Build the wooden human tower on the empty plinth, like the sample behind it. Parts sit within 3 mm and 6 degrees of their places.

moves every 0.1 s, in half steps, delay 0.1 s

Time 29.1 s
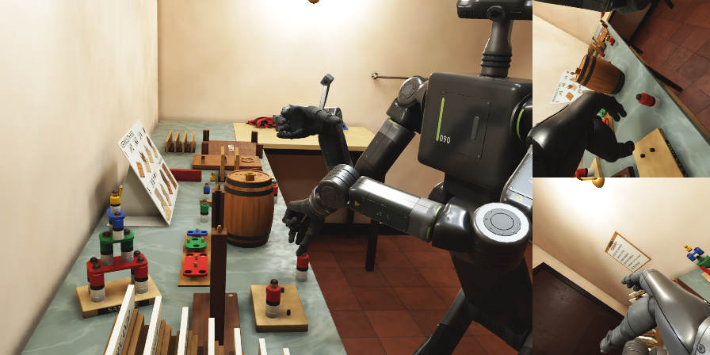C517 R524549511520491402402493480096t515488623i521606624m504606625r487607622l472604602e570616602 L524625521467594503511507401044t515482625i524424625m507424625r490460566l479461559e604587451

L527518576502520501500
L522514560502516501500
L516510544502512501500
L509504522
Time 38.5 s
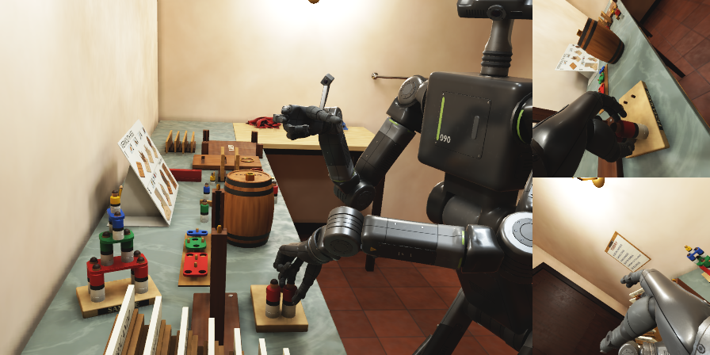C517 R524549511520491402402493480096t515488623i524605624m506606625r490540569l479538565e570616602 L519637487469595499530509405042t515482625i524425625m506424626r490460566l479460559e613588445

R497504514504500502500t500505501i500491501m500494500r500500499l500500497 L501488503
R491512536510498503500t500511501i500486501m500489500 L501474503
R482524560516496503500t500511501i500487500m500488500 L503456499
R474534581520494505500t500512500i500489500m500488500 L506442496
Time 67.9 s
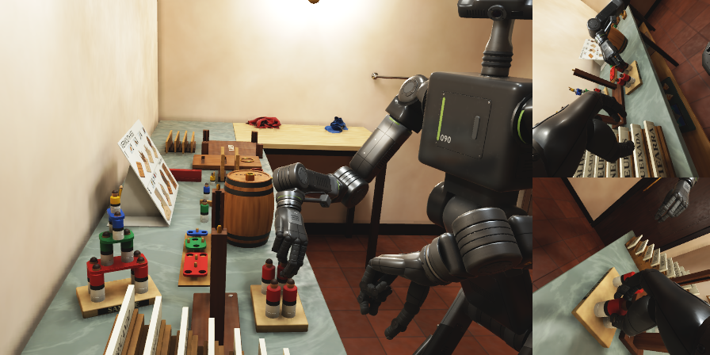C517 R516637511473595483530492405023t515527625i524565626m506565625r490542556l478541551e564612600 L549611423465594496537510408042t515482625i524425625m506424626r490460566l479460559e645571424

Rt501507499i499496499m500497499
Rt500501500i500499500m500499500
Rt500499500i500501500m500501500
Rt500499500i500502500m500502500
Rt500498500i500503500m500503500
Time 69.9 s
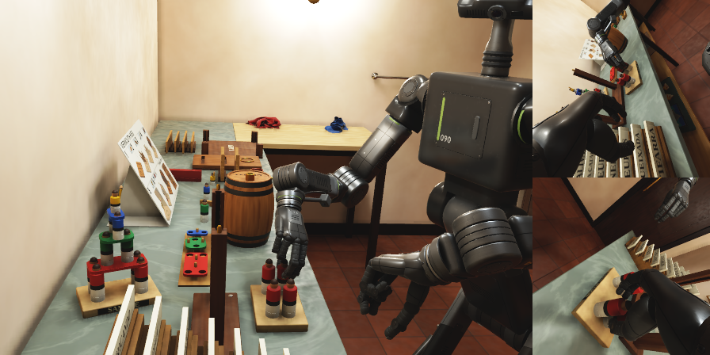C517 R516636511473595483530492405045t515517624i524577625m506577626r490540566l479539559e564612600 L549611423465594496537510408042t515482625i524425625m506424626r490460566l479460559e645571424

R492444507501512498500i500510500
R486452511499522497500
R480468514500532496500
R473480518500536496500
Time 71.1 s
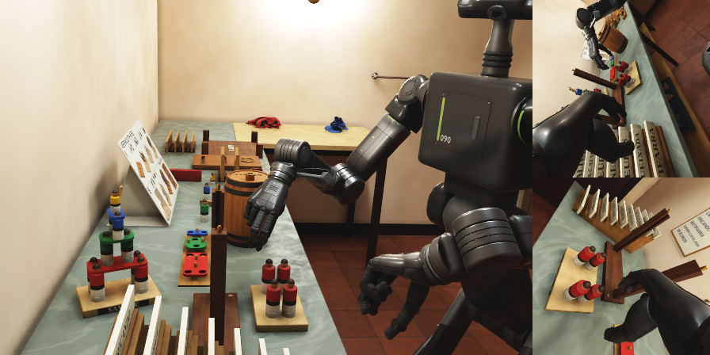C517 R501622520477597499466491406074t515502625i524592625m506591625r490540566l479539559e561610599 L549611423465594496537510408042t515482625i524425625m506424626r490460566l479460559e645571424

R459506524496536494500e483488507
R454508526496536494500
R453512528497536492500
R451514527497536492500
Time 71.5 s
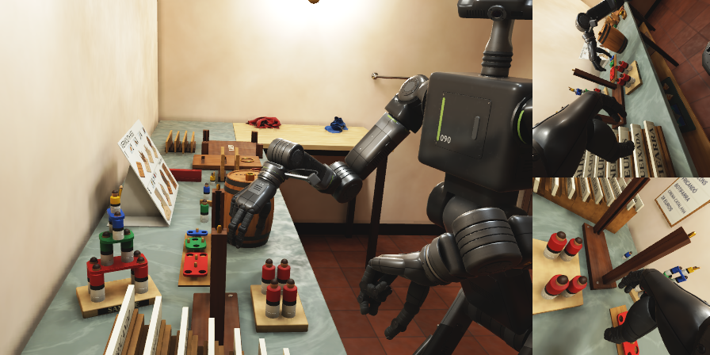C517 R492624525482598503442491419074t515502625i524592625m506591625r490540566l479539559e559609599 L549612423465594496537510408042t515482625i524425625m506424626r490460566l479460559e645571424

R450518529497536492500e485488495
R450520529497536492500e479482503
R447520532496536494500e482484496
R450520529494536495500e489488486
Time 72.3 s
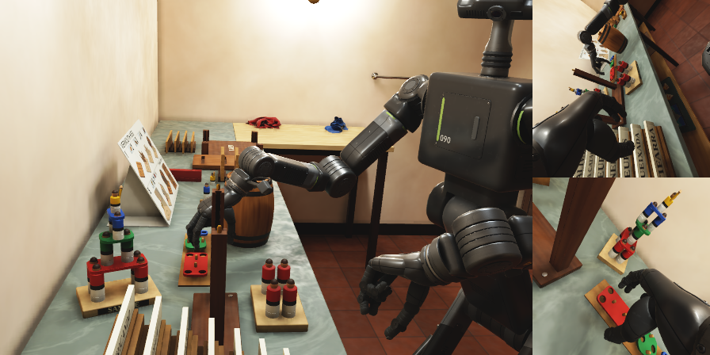C517 R471633536496600503407498462074t515502625i524592625m506591625r490540566l479539559e553603595 L549612423465594496537510408042t515482625i524425625m506424626r490460566l479460559e645571424

R458518526495534496500
R468512520496526498500
R480510514498518499500
R491504509
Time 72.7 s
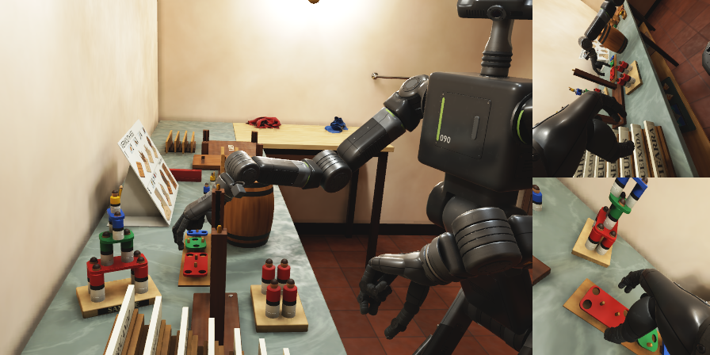C517 R462638541500600500401500486074t515503625i524592625m506591625r490540566l479539559e549599592 L549611423465594496537510408042t515482625i524425625m506424626r490460566l479460559e645571424

hold
hold
hold
R499518502500502500500
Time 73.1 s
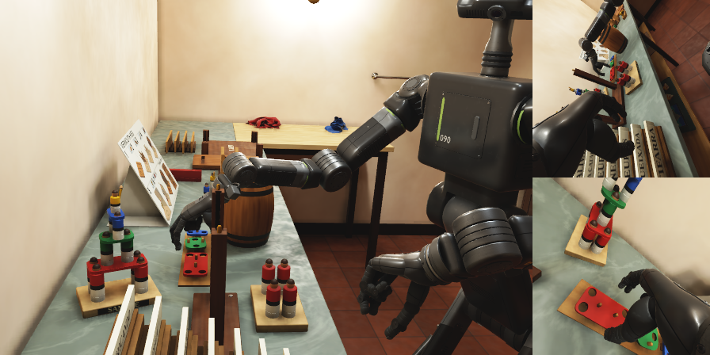C517 R461638542500600500401500489074t515502625i524592625m506591625r490540566l479539559e549598591 L549611423465594496537510408042t515482625i524425625m506424626r490460566l479460559e645571424

R500536500500504500500
R500540500
R499536502499502502500
R501532503
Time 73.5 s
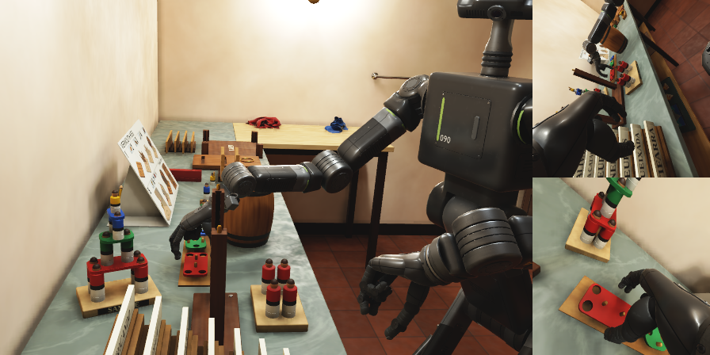C517 R460646542500600500400500491074t515502625i524592625m506591625r490540566l479539559e550599590 L549612422465594496537510408042t515482625i524425625m506424626r490460566l479460559e645571424

R501528503
R501516503
hold
hold
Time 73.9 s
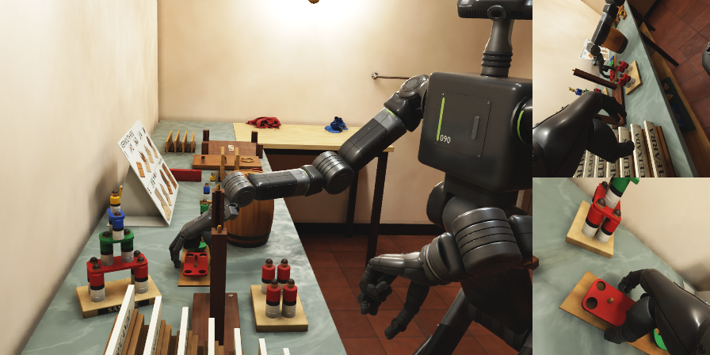C517 R460651542500600500400500492074t515502625i524592625m506591625r490540566l479539559e550599589 L549611423465594496537510408042t515482625i524425625m506424626r490460566l479460559e645571424

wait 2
Ri500496500m500497499
Rt500502499i500494500m500495499
Ri500494500m500495500
Rt500503499i500494500m500495500
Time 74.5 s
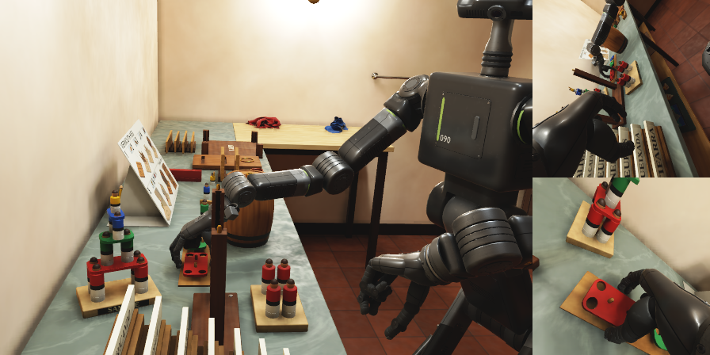C517 R460651542500600500400500491069t515504624i524587625m506588625r490540566l479539559e550599589 L549611423465594496537510408042t515482625i524425625m506424626r490460566l479460559e645571424

Rt500505500i500494500m500495500
Rt500506500i500495500m500495500
Rt500506500i500495500m500496500
Rt500501500i499500500m500495500
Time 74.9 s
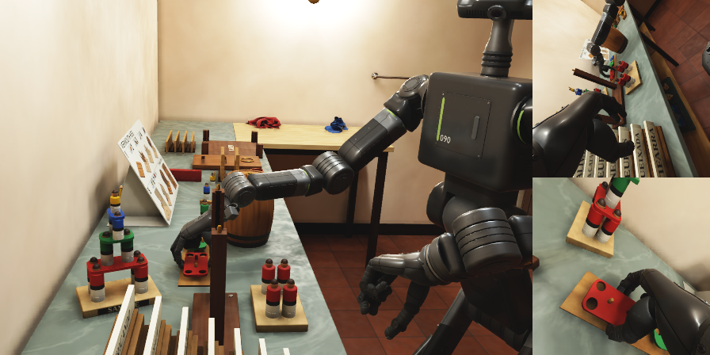C517 R460651542500600500400500491058t515508624i524581625m506582625r490540566l479539559e550599589 L549611423465594496537510408042t515482625i524425625m506424626r490460566l479460559e645571424

Rt501504500i499499500m500499500
Rt501509500i499496500m500498500r500500499l500500499
Rt501515499i500494499m500496499r500500497l501500497
Ri500493499m500495499
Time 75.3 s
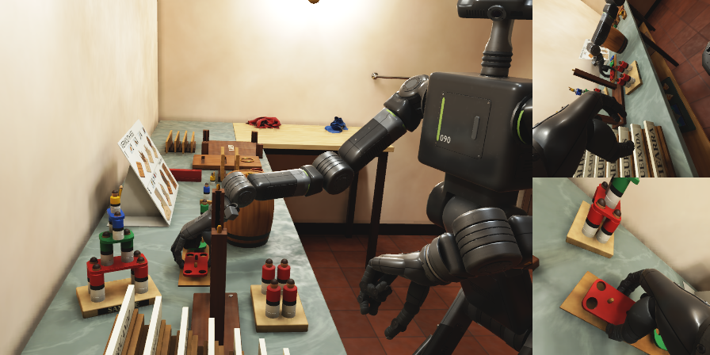C517 R460651542500600500400500491056t515509624i523581625m506581625r490540565l479539559e550599589 L549611423465594496537510408042t515482625i524425625m506424626r490460566l479460559e645571424

Rt500514499i500492499m500493499r500500497l501501497
Rr500500497
Rt500514499l500500498
Rr500500497l500500498
hold
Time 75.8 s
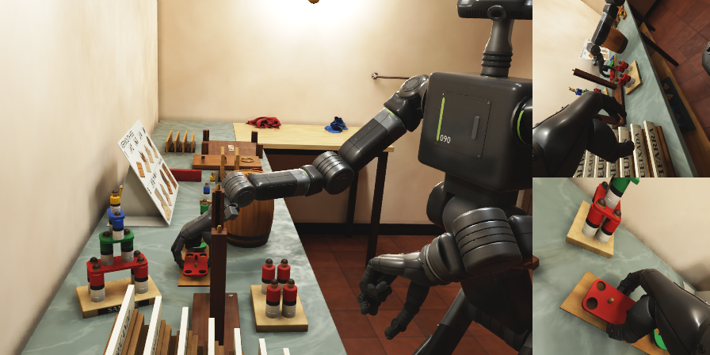C517 R460651542500600500400500491055t515510624i524580625m506581625r491540560l479540555e550599589 L549611423465594496537510408042t515482625i524425625m506424626r490460566l479460559e645571424

R501496503r499501497l500501498
R501482503
R504466502
R516458495r500501499l500501499
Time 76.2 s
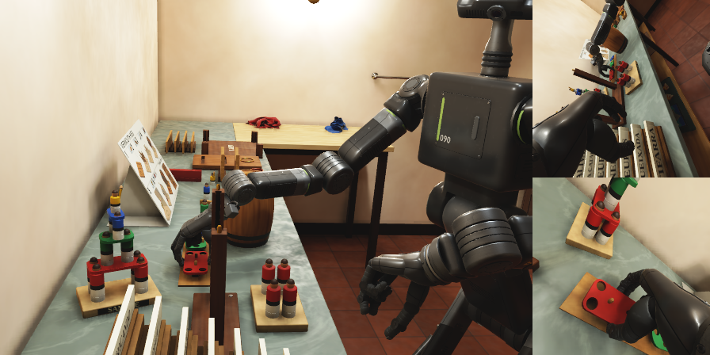C517 R460648542499600500400499491055t515510624i524580625m506581625r490541557l479541552e550599589 L549611423465594496537510408042t515482625i524425625m506424626r490460566l479460559e645571424

R534456485501502498500
R557452474e512514508
R574448467503502499500r500502499l500500499e503508521
R579446465504502497500e497502519
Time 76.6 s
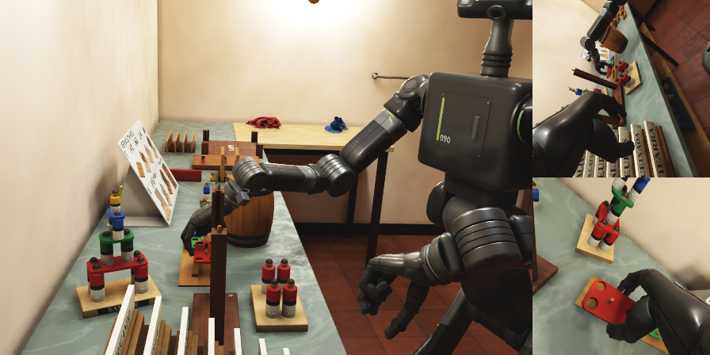C517 R469639537500600500400500493055t514510624i524580625m506581625r490541557l478542551e552602591 L549611423465594496537510408042t515482625i524425625m506424626r490460566l479460559e645571424

R578444464e493496510
R575440461500500496500e491492500
R570440457497500496500e488486492
R571454446497498496500e490484480
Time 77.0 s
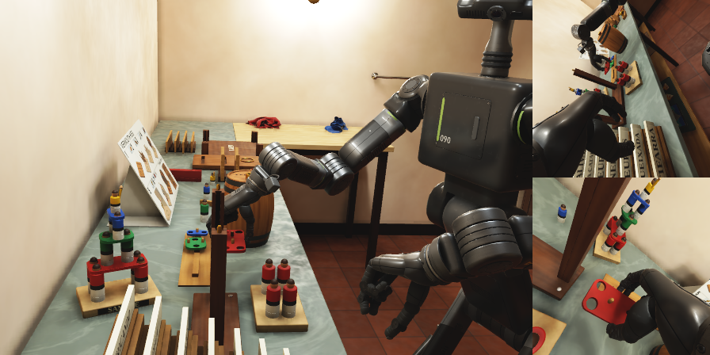C517 R486627529501600501400501493055t514510624i524580625m506581625r490543556l478542551e551602594 L549611423465594496537510408042t515482625i524425625m506424626r490460566l479460559e645571424

R570468434498498499500e499490462
R570484425e511498445
R566494423500498500500
R560500427499498502500
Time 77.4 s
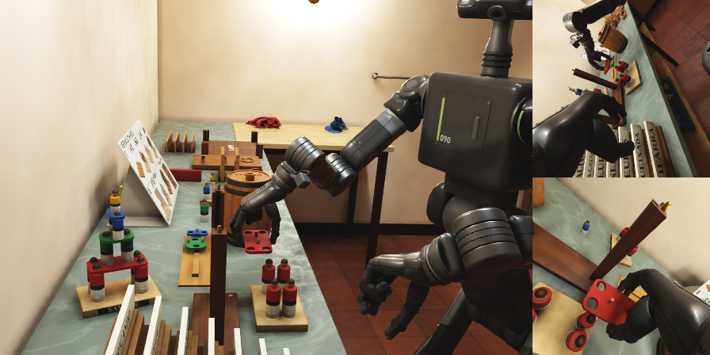C517 R501621514501600500400501492055t514510624i524580625m506581625r490543556l478542551e552600587 L549612423465594496537510408042t515482625i524425625m506424626r490460566l479460559e645571424

R555504433
R543506448
R531506464500498500500
R515502483
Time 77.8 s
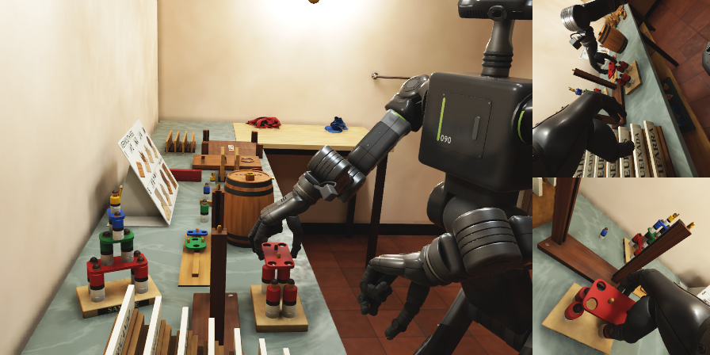C517 R511623500501600500400501492055t514510624i524580625m506581625r490543556l478542551e556600575 L549612422465594496537510408042t515482625i524425625m506424626r490460566l479460559e645571424

hold
hold
hold
R501506503499500502500
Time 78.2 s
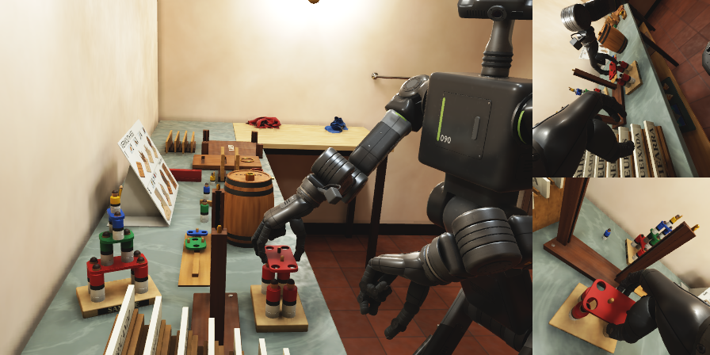C517 R512623498501600500400501491055t514510624i524580625m506581625r490543556l478542551e557600573 L549611423465594496537510408042t515482625i524425625m506424626r490460566l479460559e645571424

R501514503
R501518503
R500518504500498500500
R500518504t502514499
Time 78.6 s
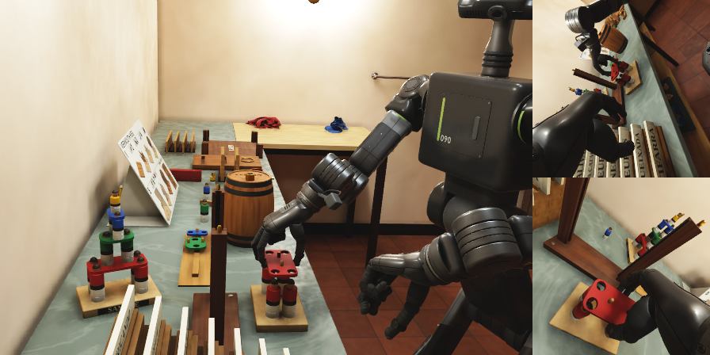C517 R512626498500600500400500491055t514510624i524580625m506581625r490543556l478542551e558601574 L549611423465594496537510408042t515482625i524425625m506424626r490460566l479460559e645571424

R501516503
R501516503
R501516503
R501514503
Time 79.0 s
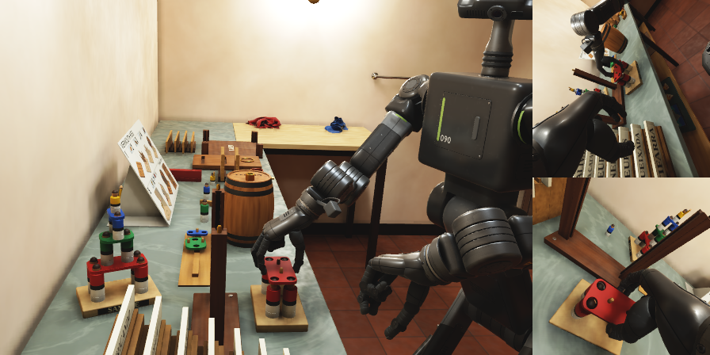C517 R512630498500600500400500490055t515510624i524580625m506581625r490543556l478542551e559603575 L549611423465594496537510408042t515482625i524425625m506424626r490460566l479460559e645571424

R501512503
hold
hold
R501498503
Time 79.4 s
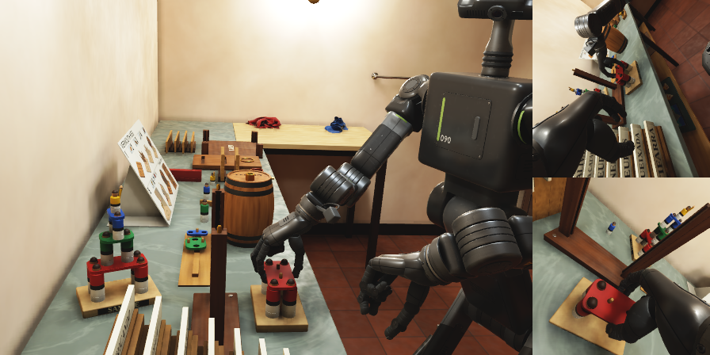C517 R512633498500600500400500490055t515510624i524580625m506581625r490543556l478542551e560603575 L549611423465594496537510408042t515482625i524425625m506424626r490460566l479460559e645571424

hold
Rt500511499i499494500m500495499
Rt500504500i500498500m500498500
Rt500499500i500501500m500501500
Rt500499500i500501500
Rt500498500i500502500m500502500
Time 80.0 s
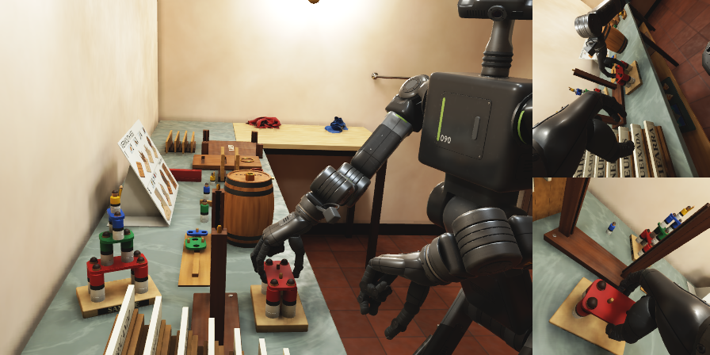C517 R512633498500600500400500490058t515508624i524581625m506582625r490543556l478542551e560603575 L549611423465594496537510408042t515482625i524425625m506424626r490460566l479460559e645571424

Rt500498500i500503500m500503500
Rt500495500i500507500m500506500r500499501l500499501
Ri500507500m500507500r500499502
Rr500498506l501498505
Rt500499500r500499504l501499504
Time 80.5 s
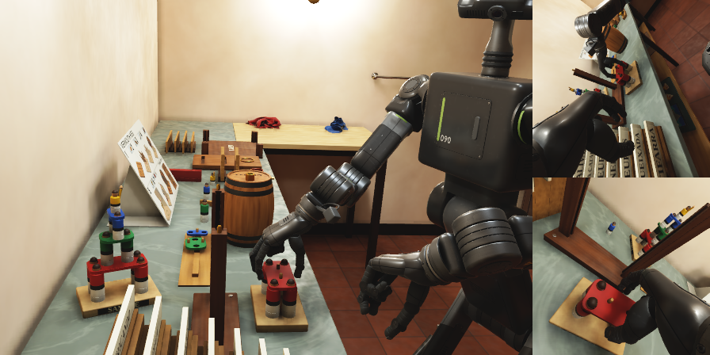C517 R512633498500600500400500490069t515504624i524588625m506588625r490542557l478541551e560603575 L549611423465594496537510408042t515482625i524425625m506424626r490460566l479460559e645571424

hold
Rr500500502l500500502
hold
Rr500500502l500500502
Rr500500502
R501494503t500504500i500496500m500497500r500499503l501500503 L501494503
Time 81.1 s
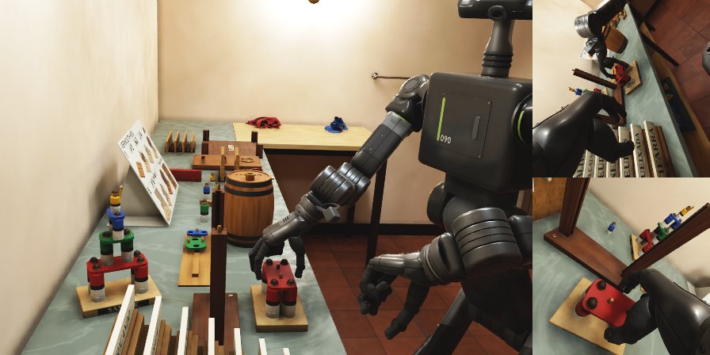C517 R512633498500600500400500490072t515503624i524590625m506590625r490541563l478540557e560603575 L549611423465594496537510408042t515482625i524425625m506424626r490460566l479460559e645571424

R501480503t500506500i500494500m500495500 L503474504
R500464504t500506500i500494500m500495500e487486498 L503450504
R491456518500498500500t500505500i500495500m500495500e480486510 L502428501
R480454537502494501500t500502500i500499500m500499500 L502412501
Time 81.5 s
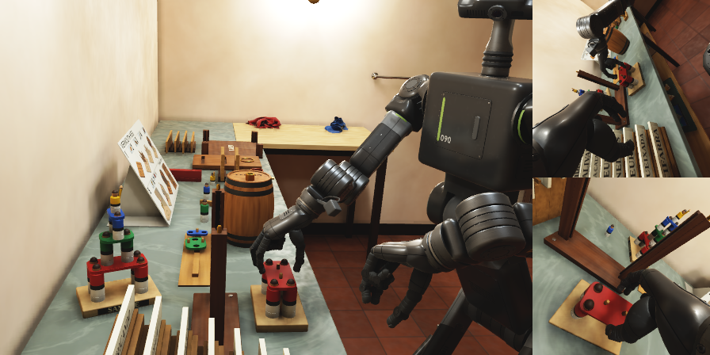C517 R512628499500600500401500490061t515509624i524583625m506585625r490540566l479539560e559602575 L550605422465594496537510408042t515482625i524425625m506424626r490460566l479460559e645570423

R465460563502488501500t500507500i499496500m500497500r500500499l500500499 L501400503e493464492
R452464584504482502500t500501500i500499500m500499500r499500500l500499500 L501400503e490462493
R445470593504482500500t500505500i500497500m500496500l500500499 L501406503e487468496
R443472594504482500500t500499500i500501500m500499500r500500501l500500501 L501414503502500501500e484470497
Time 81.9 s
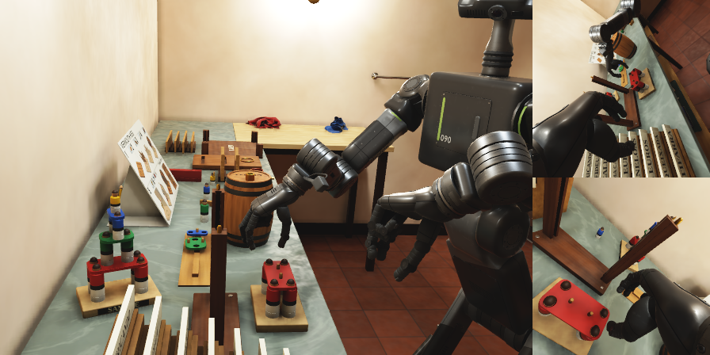C517 R503620513499600502402499480054t515513624i524580625m506582625r490540565l479539560e553601585 L550584422465594496537510408042t515482625i524425625m506424626r490460566l479460559e643562421

R443472593504482500500l501500500 L501432503e487476498
R444472591506482501500l501500500 L501454503e491486500
R441474589506484501500 L503476504
R437476592506484501500 L501488503
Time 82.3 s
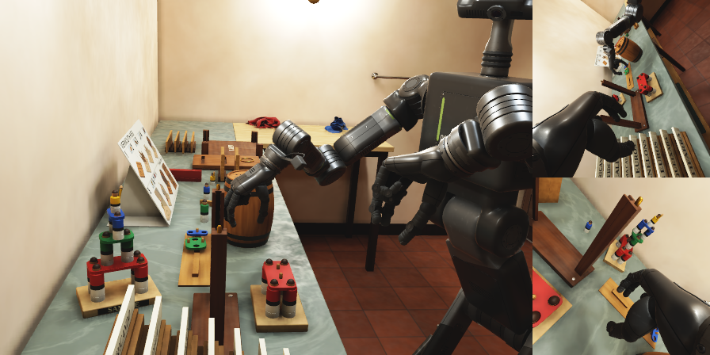C517 R491615533498600506406500467054t515512624i524581625m506581625r490540566l479539560e547597602 L550572422464593497537511408042t515482625i524425625m506424626r490460566l479460559e640557421

R435480591508486502500 L501496503
R435482588508486502500
R434484586508488502500
R432486589510488503500
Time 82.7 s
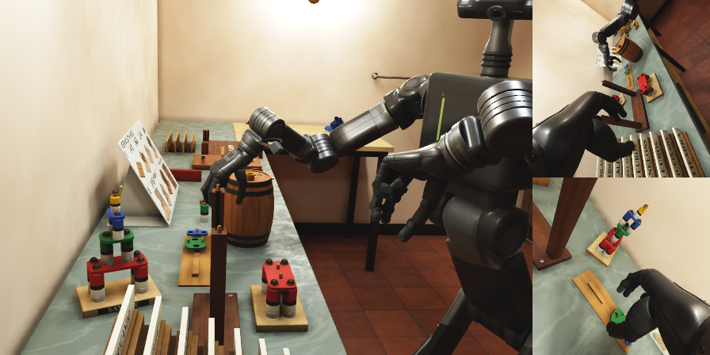C517 R476611552496599512410502457054t515512624i524581625m506581625r490540566l479539560e544592615 L550571422465593497537511408042t515482625i524425625m506424626r490460566l479460559e640557421

R435494588512488503500
R434498590511488505500
R442506592510486507500
R451512596512484508500
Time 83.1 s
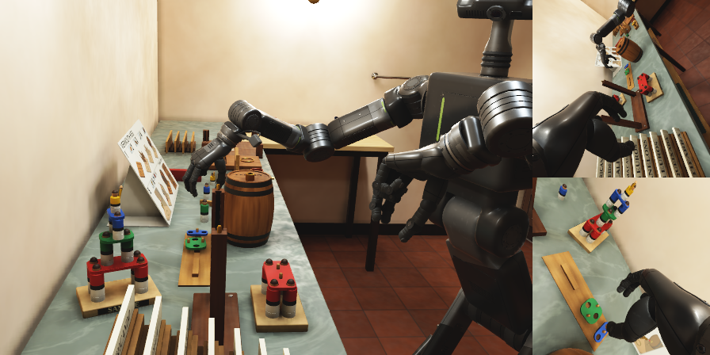C517 R461610572492598519414503449054t515512624i524581625m506581625r490540566l479539560e542585623 L550571422465593497537511408042t515482625i524425625m506424626r490460566l479460559e640557421

R463518602509482509500
R475524606505480512500
R487530607503476513500
R498534608501474512500e541494576
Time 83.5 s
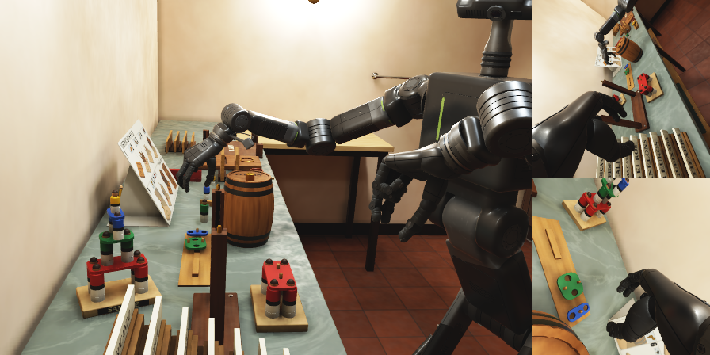C517 R454615593482596523422501437054t515512624i524581625m506581625r490540566l479539560e545583635 L550571423465593497537511408042t515482625i524425625m506424626r490460566l479460559e640557421

R505536607499474511500e543490572
R509538605499474511500
R512540597497474510500
R515544588497476510500
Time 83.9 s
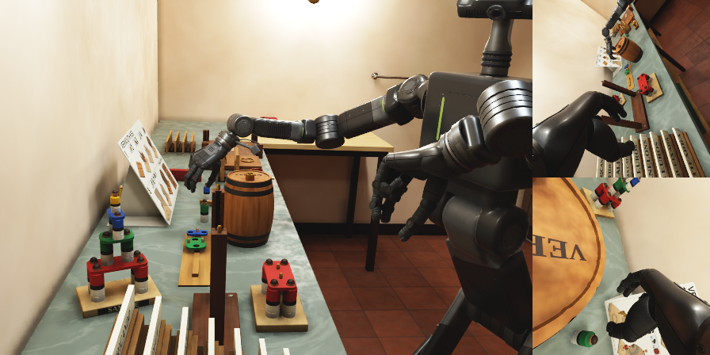C517 R454623616471594518436495423054t515512624i524581625m506581625r490540566l479539560e554582650 L550571423465593497537511408042t515482625i524425625m506424626r490460566l479460559e640557421

R513542564496482507500
R510534538498488504500
R505520516499494502500
hold
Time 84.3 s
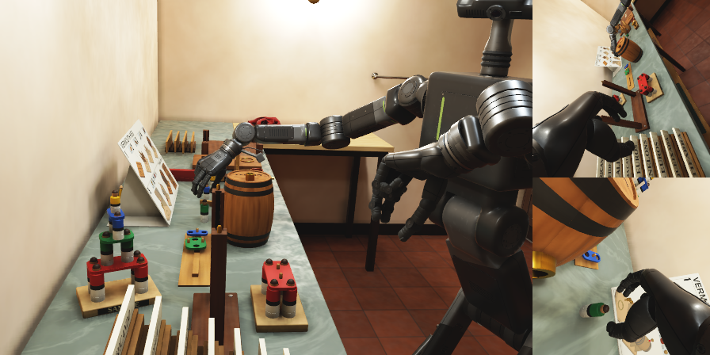C517 R456631628465593512446491416054t515512624i524581625m506581625r490540566l479539560e560583655 L550571423465593497537511408042t515482625i524425625m506424626r490460566l479460559e640557421

hold
hold
hold
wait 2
R503496499 L504498502
